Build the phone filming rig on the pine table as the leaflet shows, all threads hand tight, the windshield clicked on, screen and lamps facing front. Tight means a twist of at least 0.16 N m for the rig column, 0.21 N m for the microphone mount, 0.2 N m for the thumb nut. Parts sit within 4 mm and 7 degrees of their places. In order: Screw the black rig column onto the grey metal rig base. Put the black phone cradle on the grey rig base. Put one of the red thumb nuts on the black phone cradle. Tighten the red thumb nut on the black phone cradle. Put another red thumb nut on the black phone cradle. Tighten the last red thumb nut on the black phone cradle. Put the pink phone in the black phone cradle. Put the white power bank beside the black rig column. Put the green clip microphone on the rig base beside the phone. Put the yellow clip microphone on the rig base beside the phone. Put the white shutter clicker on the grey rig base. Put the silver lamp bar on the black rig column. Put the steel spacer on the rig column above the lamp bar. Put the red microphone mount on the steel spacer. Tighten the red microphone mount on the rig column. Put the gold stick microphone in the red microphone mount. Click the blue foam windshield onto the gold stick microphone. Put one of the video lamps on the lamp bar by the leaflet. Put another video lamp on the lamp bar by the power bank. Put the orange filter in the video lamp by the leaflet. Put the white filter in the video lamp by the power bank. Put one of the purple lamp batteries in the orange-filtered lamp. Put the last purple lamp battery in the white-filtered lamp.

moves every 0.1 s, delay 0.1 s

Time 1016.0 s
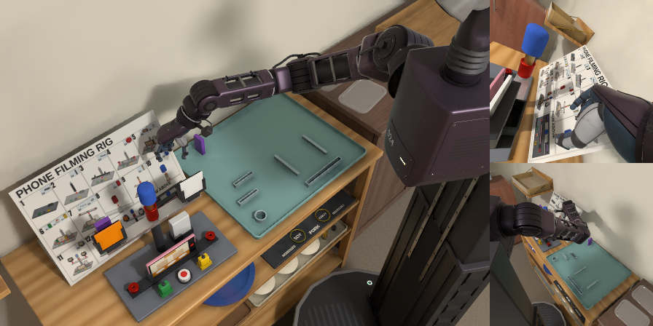C549 R450740461497600491402496482032t512509605i512570605m505536562r492534555l482533550e536699494

hold
hold
R504502515499506500500
R508503531497513500500
R511504544497518500500
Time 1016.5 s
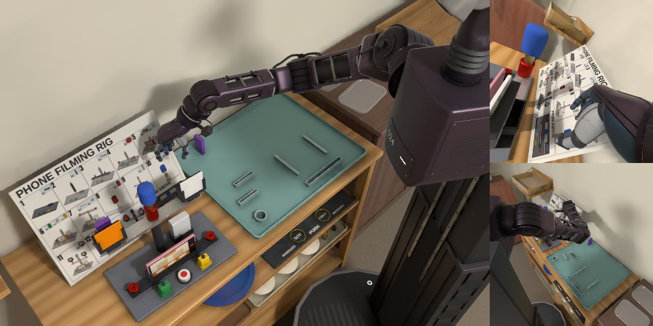C549 R450740463497600491401496485032t512509605i512570605m505536562r492534555l482533550e537699495

R512504547496519501500
R511505547496520501500
R511507546496520500500
R511510546497520500500
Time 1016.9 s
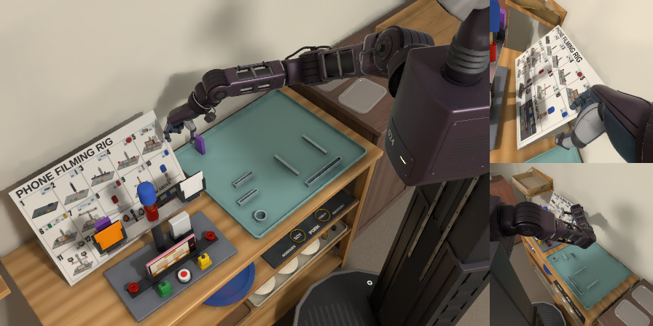C549 R454742481494599486401495510032t512509605i512570605m505536562r492534555l482533550e545699502

R511512546497520500500
R511516545497520500500
R511520543497520500500
R510527538497519501500
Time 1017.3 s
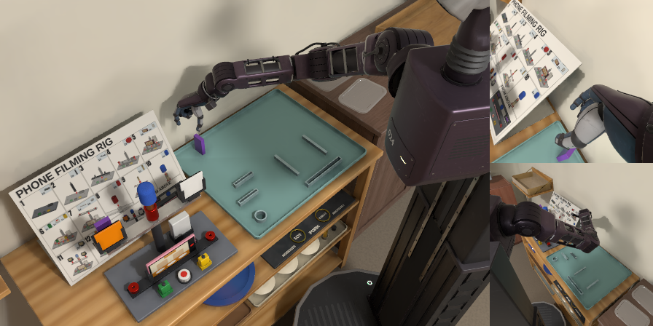C549 R458746499490598483407497537032t512509605i512570605m505536562r492534555l482533550e551699505

R508532533497519501500
R506538525497520500500
R504540516497518500500
R502536507498513500500
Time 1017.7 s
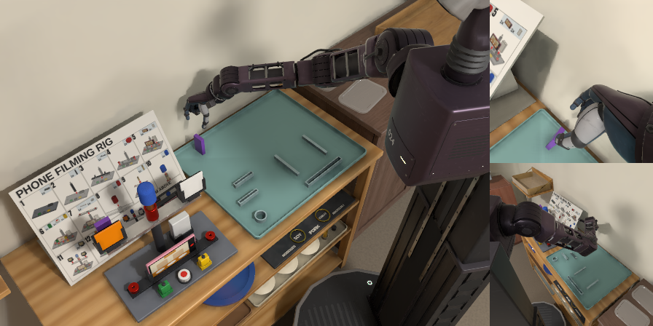C549 R461759513485597481420499560032t512509605i512570605m505536562r492534555l482533550e553703502

R501528501499507500500
R501515498
hold
hold
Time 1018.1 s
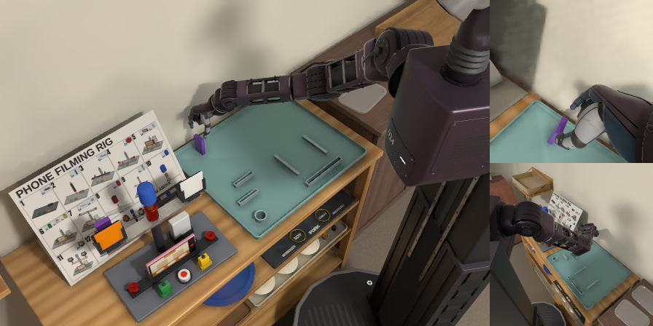C549 R462770515483597481428501570032t512509605i512570605m505536562r492534555l482533550e550707496

hold
hold
R500504499500501501500
R500509499
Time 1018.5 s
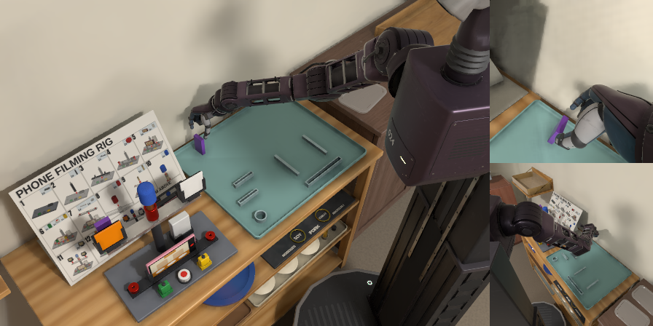C549 R462771515482597481428500570032t512509605i512570605m505536562r492534555l482533550e550707495

R500516499
R500519499
R500516499
R500508499
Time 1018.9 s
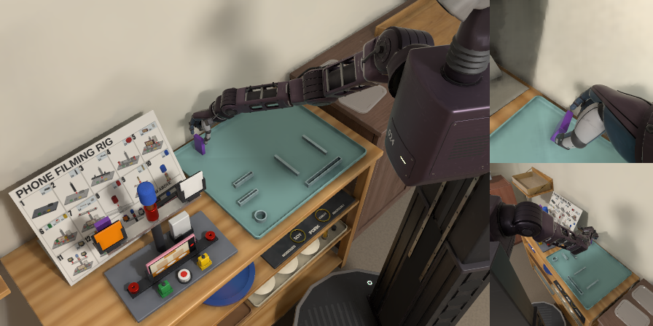C549 R461777515482596481429500570032t512509605i512570605m505536562r492534555l482533550e547708492

hold
R501500499
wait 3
Rt500505500i500495500
hold
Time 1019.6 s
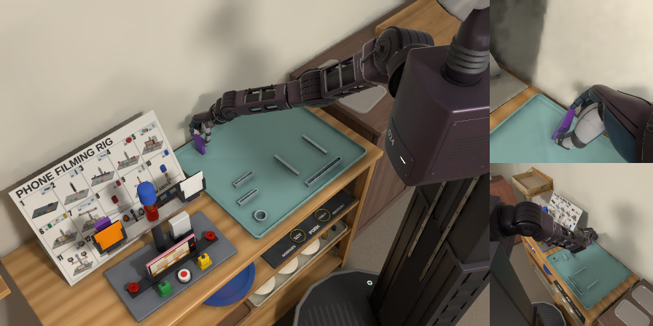C549 R461779515481596481429500570032t512509605i512570605m505536562r492534555l482533550e546708491

Rt500505500i500495500
Rt500504500i500495500
Rt500504500i500495500
Rt500504500i500495500
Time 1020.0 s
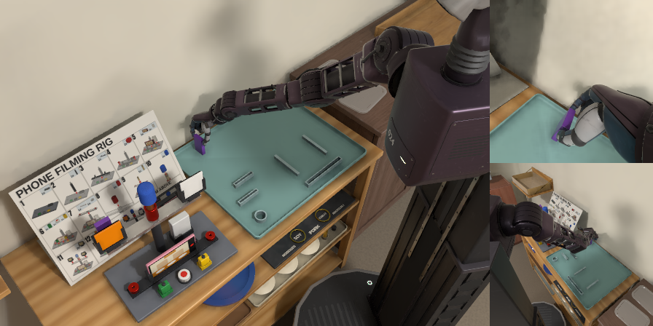C549 R461779515481596481429500570023t512514605i512564605m506536562r492534555l482533550e546708491

Rt500499500i500499500
Rt500506499i501493499m500500499
Rt501514497i502486497m500500497r500500498l500500498
Rt502519495i503482495l501500498
R501498499t502518496m500500497r500500498
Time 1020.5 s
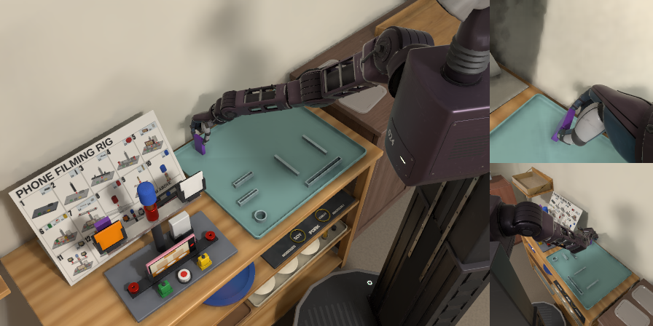C549 R461779515481596481429500570020t512516604i512561605m506536561r492534554l482533550e546708491

R501494499t501519496i502481495m500500497r500500498l501501498
R501489499r500500498
R500484499t502519495i502482495m500500497r500500498l500500498
R501485499
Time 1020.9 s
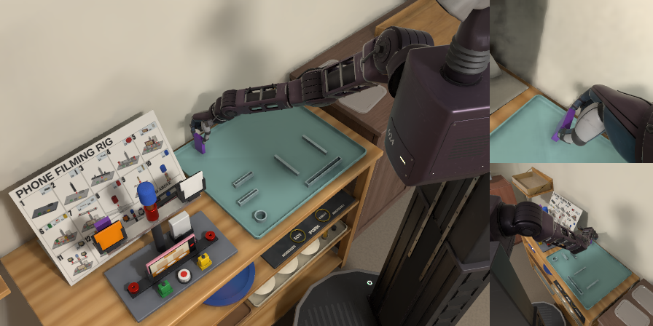C549 R461777515482597481429500570019t512517604i512560605m506536557r492534552l483533547e547708492

R500490499m500500497r500500498l500500498
hold
hold
Rm500501499r500501498l500501498
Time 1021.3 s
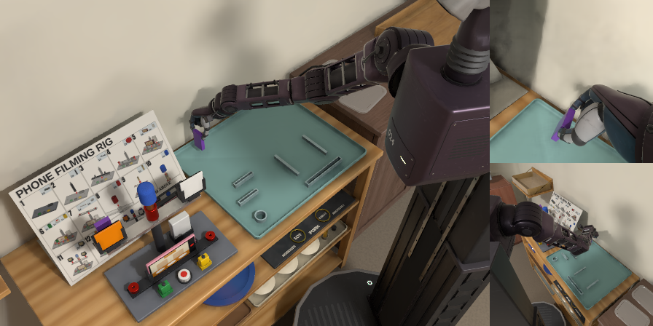C549 R461773515481596481429500570019t513517604i513561605m506536554r492534550l482533545e549708494

R502497497500499500500
R506488488500493500500
R511478477501486500500e524495521
R515469469501481500500r500501499l500501500
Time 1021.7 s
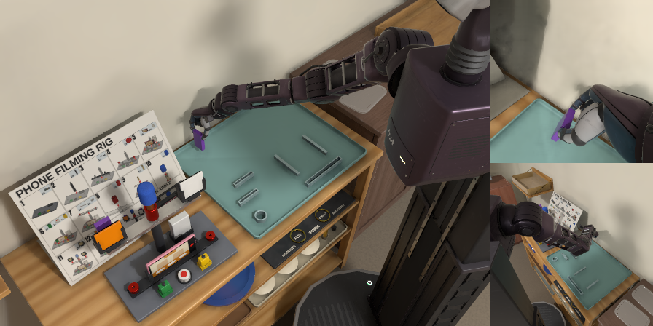C549 R462772514482596481427500568019t513517604i513561605m506537553r492535548l482534543e551708495

R517467465500479500500
R516466463499479500500
R514466462499479500500
R511465462499478499500
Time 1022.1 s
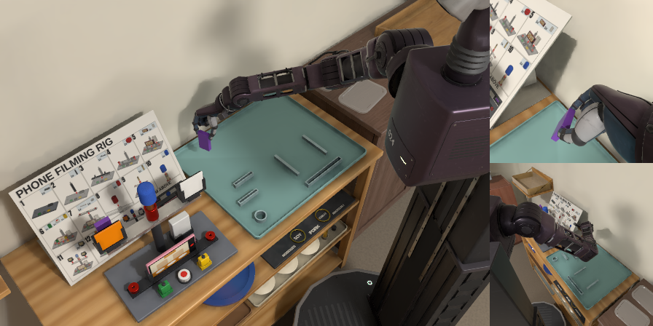C549 R468759501487597478412499547019t513517604i513561605m506537553r492536547l482535543e560704505

R510465462500478499500
R507465463500478500500
R505465462499479500500
R502464462499479499500
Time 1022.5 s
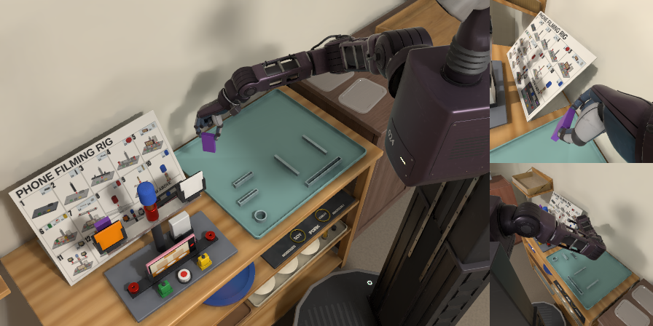C549 R472746487494597475402499520019t513517604i513561605m506537553r492536547l482535543e562696512

R499463461500478499500
R496464462500478500500
R492463462500478500500
R488464463499479500500
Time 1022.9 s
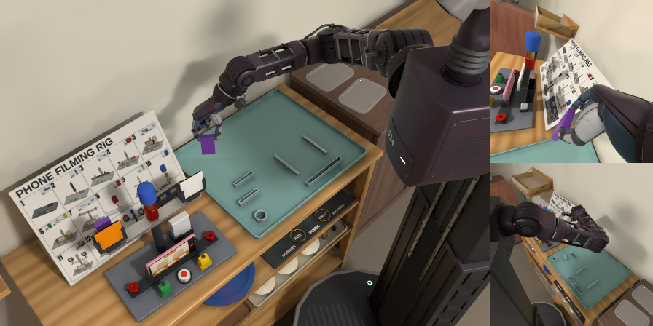C549 R472732472502597475400500491019t513517604i513561605m506537553r492536547l482535543e556690514

R484466463499479500500
R482468463499479500500
R481472462500479500500
R481485462500479500500e463495475
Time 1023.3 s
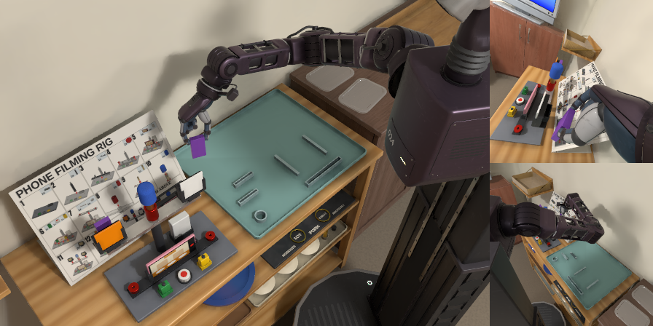C549 R467719458509597476407500463019t513517604i513561605m506537553r492536547l482535543e542689508

R483499465500481500500e468496475
R489512478500487500500e482501482
R496518491500493500500
R501514499
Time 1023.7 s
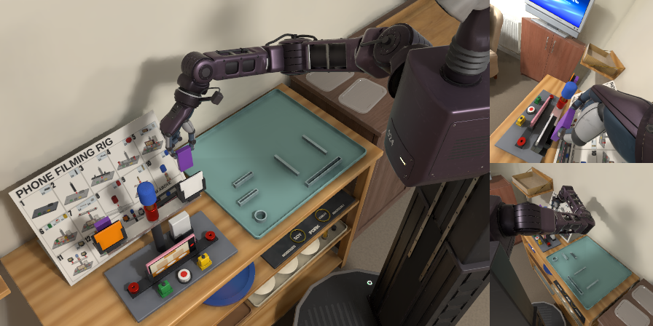C549 R460718445516597480419501441019t513517604i513561605m506537553r492536547l482535543e530688498

hold
hold
hold
hold
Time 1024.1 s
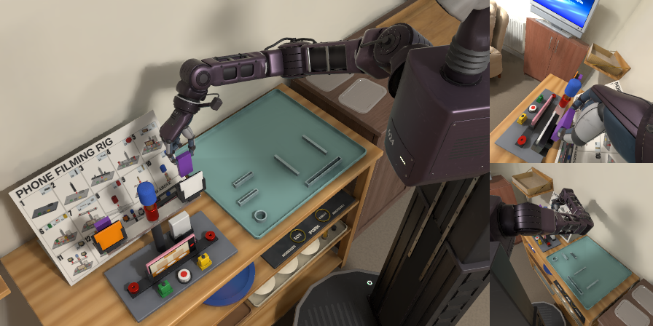C549 R460721445516597480421500439019t513517604i513561605m506537553r492536547l482535543e530690497

R501500498500501501500
R501500498500501502500
R501501498
R501502498
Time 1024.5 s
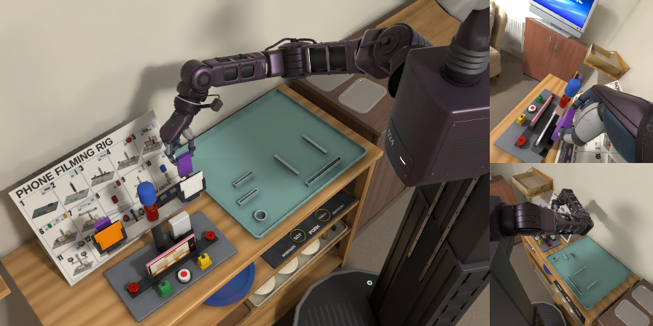C549 R460722445515597480420500440019t513517604i513561605m506537553r492536547l482535543e530690497

R501504498500500501500
R501505499
R501505499
R502504499
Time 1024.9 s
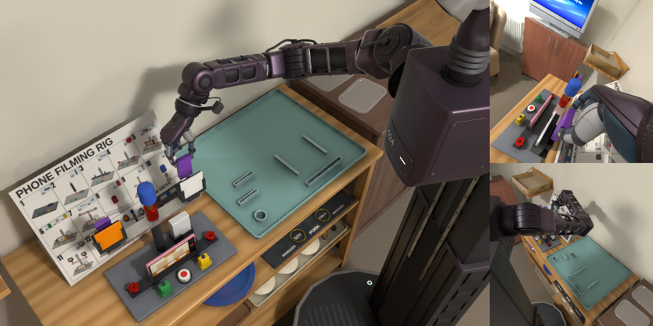C549 R460723445514597480420499440019t513517604i513561605m506537553r492536547l482535543e531691497

R502503498
R502503498
R501503498
R501504499
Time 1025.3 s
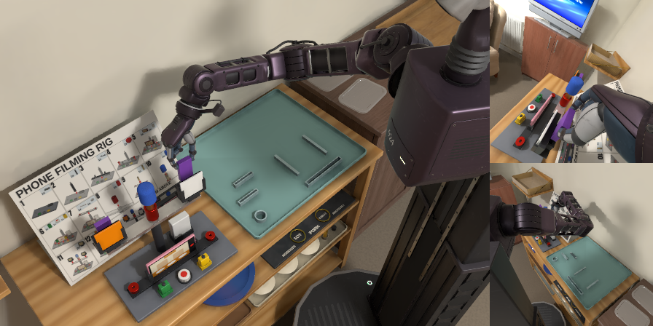C549 R460725444514597480420498440019t513517604i513561605m506537553r492536547l482535543e531692497

R501504499
R501505500
R501504499
hold
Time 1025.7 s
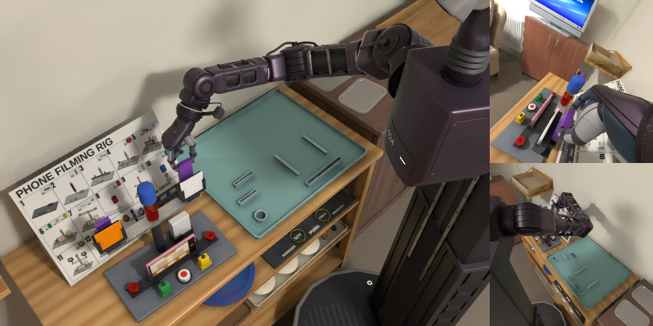C549 R460727444514597480420499440019t513517604i513561605m506537553r492536547l482535543e532692497

hold
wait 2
R502500500
R502501500501499500500
R502502500
